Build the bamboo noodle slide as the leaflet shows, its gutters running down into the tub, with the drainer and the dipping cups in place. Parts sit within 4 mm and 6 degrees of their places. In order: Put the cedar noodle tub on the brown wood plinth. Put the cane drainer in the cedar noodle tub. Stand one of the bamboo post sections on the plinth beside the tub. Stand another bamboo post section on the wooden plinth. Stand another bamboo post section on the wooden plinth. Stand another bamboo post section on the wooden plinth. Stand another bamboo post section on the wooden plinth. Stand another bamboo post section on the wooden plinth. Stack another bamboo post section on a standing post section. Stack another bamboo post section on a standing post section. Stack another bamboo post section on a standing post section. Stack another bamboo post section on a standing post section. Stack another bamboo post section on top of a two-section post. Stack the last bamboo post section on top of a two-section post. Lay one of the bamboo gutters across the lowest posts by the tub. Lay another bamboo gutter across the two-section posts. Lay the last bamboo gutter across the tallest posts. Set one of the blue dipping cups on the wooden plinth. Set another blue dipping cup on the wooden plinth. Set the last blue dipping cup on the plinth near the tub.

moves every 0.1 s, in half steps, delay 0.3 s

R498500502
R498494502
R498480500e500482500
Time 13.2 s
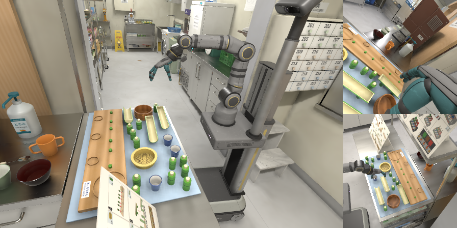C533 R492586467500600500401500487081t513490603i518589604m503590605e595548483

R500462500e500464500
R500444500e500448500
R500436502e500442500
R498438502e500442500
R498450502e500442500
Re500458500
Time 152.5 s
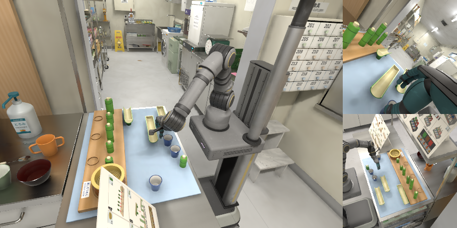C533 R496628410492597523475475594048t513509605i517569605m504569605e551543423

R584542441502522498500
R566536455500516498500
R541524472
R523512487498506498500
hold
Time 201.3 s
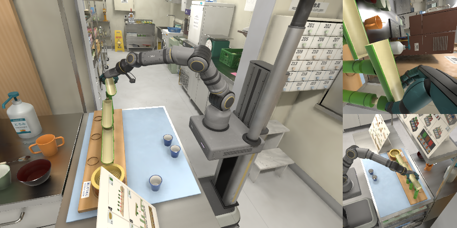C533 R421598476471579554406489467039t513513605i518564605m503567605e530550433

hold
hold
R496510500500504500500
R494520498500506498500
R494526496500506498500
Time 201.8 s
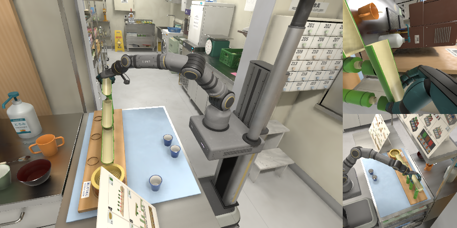C533 R418599478476578557404489474039t512514605i518564605m503567605e526555430

R496526498
R498524500
R500522500
R500520500
R500516500
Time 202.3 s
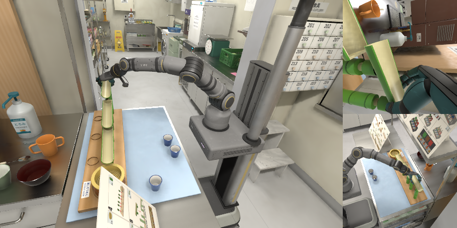C533 R417603477478578558403490477039t512514605i518564605m503567605e524558428

R500510502
R500506502
hold
hold
Rt501509499i500494499m500497499
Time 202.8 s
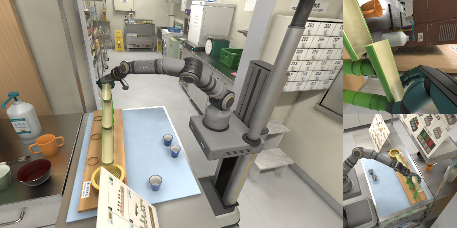C533 R417606477478578558403490477039t512514605i518564605m503567605e524559428

Rt500503500i500498500m500499500
Rt500499500i500501500m500501500
Rt500499500i500501500m500501500
Rt500498500i500502500m500502500
Rt500498500i500503500m500503500
Rt500494500i500507500m500506500
Rt501489500i500511500m500510500
Rt501491500m500507500
Ri500506500m500503500
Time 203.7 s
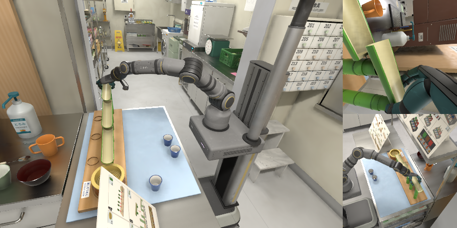C533 R417607477478578558403490477045t512511605i518567605m503570605e524559428

hold
hold
R500498500
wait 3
R502478500t500498500i500501500m500502500
R508458498
R531444485498494500500t500499500i500501500
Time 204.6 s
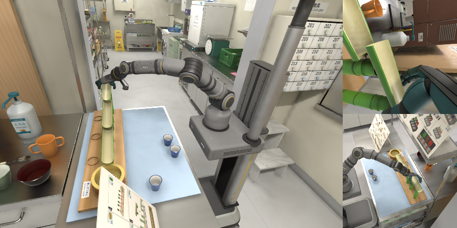C533 R417607477478578558403490477064t513501605i518578606m503578606e524559428

R559448470494488500500
R590472454488476502500
R610502445482464499500
R621530439476454497500
R623544435474446495500
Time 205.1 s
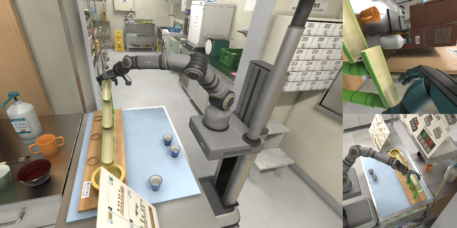C533 R424598473475580555405489472067t513499605i518579606m503579606e532551428

R621550435474444495500
R619550435474442495500
R615552435474442495500
R613556437474442493500
R611560439474442491500
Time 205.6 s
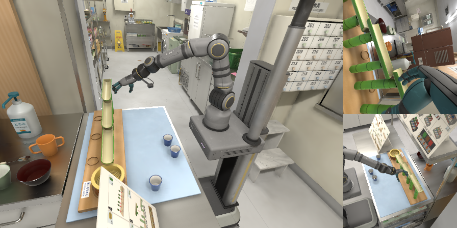C533 R447607461462587531418484445067t513500605i518579606m503579606e554536447

R611564441475442487500
R608566442475442485500
R608568442475442483500
R606568444477442481500
R606570442479442479500
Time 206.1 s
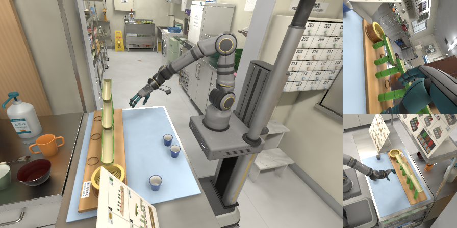C533 R467617449461592504440478423067t513500605i518579606m503579606e561535452

R604570444481442477500
R602572444483442477500
R596568446483446477500
R586566452487450477500
R570556459489458482500
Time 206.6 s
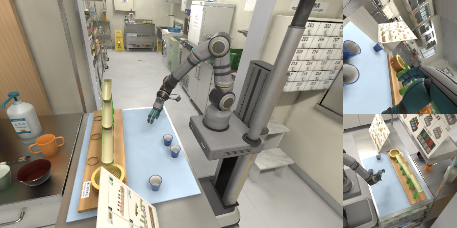C533 R488631437476595479470472409067t513500605i518579606m503579606e554536450

R553546470493468486500
R533530481494480490500
R518516491
hold
R502502500
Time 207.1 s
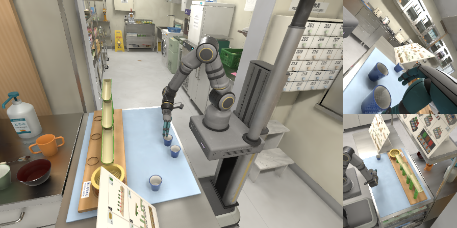C533 R503642428496594467494467406067t513500605i518579606m503579606e541541445

hold
hold
R500510502500498500500
R500520504
R500532504
R498538502t500502500i500498500m500498500
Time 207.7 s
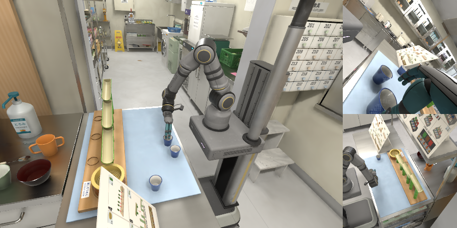C533 R505643427498594466497466406067t513500605i518579606m503579606e538543444

R498538500t500504500i500496500m500496500
R500534500t500504500m500496500
R500526502t500504500i500496500m500495500
R500518502t500504500i500496500m500495500
Rt500504500i500496500m500495500
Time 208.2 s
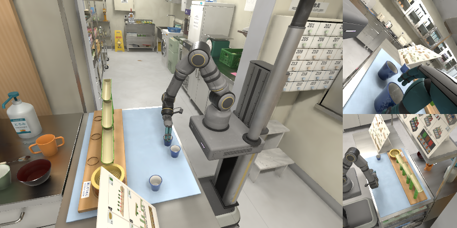C533 R505650427499594466497466406062t513502605i518576606m503577606e532546443

Rt500504500i500496500m500495500
Rt500504500i500496500m500495500
Rt500504500i500495500m500495500
Rt500504500m500494500
Rt500499500i500501500m500494500
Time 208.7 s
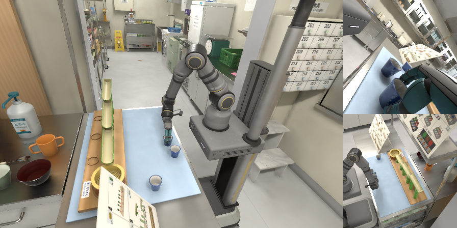C533 R505653427499594466497466406050t513507605i518570606m503570606e529549442

Rt500501500i500499500m500499500
Rt500505499i500497499m500499499
Rt500511499i500493499m500498499
Rt500512499i500493499m500497499
R498496500
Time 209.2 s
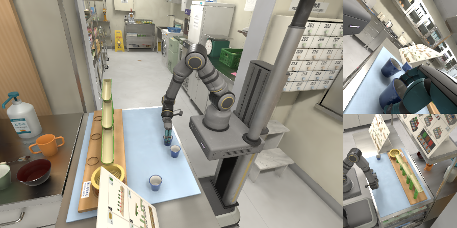C533 R505653427499594466497466406046t513509605i518568606m503565606e529549442

R494480504t501512499i500493500m501495499
R486464511500502500500
R461456530498510500500
R436460549496520500500
R415468565494534500500
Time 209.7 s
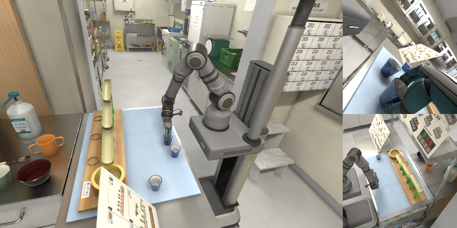C533 R505651428499594466497466406042t513511605i518566605m503565605e530548442

R409476572494546500500
R407482572492554502500
R409486572492558504500e479516519
R409490572492560504500
R409492572492562506500
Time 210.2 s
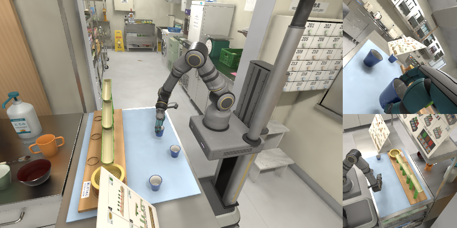C533 R491645438493593464480463409042t513511605i518566605m504565605e530548446

R409492570492562506500
R409494570494562508500
R409494570494562508500
R409496570494562508500
R409496570494562508500
